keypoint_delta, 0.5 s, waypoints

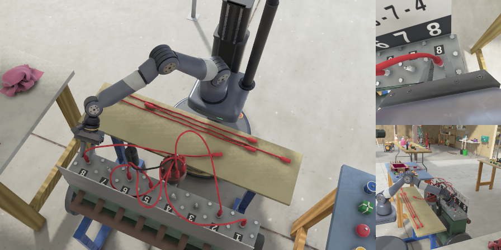R -373 1327 603, -19 76 -62, -96 0 30, 27. Base. Camera 1419, 4 87 50, 100 -4 0

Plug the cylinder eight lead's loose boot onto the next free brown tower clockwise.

R516443524536528544532527526 B500500500
